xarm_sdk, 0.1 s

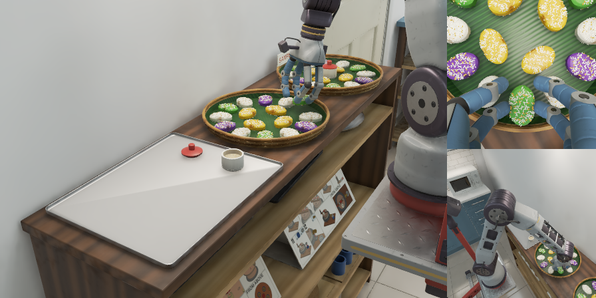R 672 -206 55, 11 19 -98, 88 -48 1, 31, tips 18 -23 147, 18 23 147, -18 23 147, -18 -23 147. Camera 139 914 544, 50 -73 -46, -83 -56 -3
arm.set_servo_cartesian([671.8, -206.2, 54.9, 179.6, -12.8, 61.4])
arm.set_gripper_position(206)
arm.move_thumb(18.4, -23.4, 146.6)
arm.move_index(18.4, 23.1, 146.7)
arm.move_middle(-18.4, 23.0, 146.8)
arm.move_ring(-18.4, -23.1, 146.9)

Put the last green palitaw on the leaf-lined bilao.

arm.set_servo_cartesian([672.1, -209.6, 47.4, 179.4, -12.5, 60.2])
arm.move_thumb(18.4, -22.7, 146.6)
arm.move_index(18.4, 23.3, 146.7)
arm.move_middle(-18.4, 21.6, 146.2)
arm.move_ring(-18.4, -20.9, 145.8)
